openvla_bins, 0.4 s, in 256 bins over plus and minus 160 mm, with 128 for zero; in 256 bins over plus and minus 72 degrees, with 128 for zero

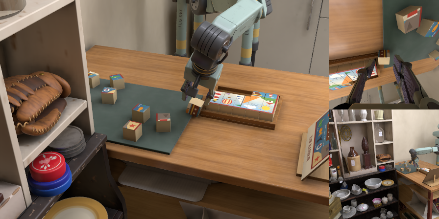R 90 -38 1168, -5 48 88, -91 -39 16, 48. Base. Camera 657, -1 -86 -52

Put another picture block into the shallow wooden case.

127 140 148 128 128 128 103 128 128 128
